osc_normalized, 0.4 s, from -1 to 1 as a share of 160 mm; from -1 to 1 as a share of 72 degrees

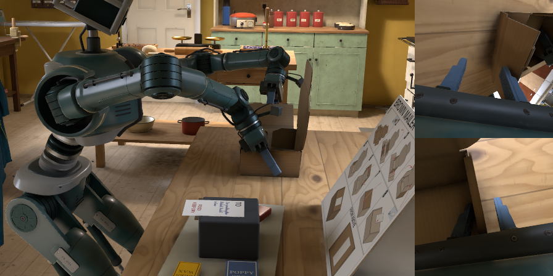R 558 -101 25, 55 -7 -83, 8 -99 14, 36. L 513 237 87, -5 -60 -80, -6 -80 60, 59. Base. Camera 645 -1493 500, -18 94 -27, 98 19 1

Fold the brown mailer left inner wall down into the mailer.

[0.000, 0.000, 0.000, 0.000, 0.000, 0.000, 0.34, 0.031, -0.361, 0.073, -0.022, -0.004, 0.081, -0.19, 0.000, 0.000, 0.000]
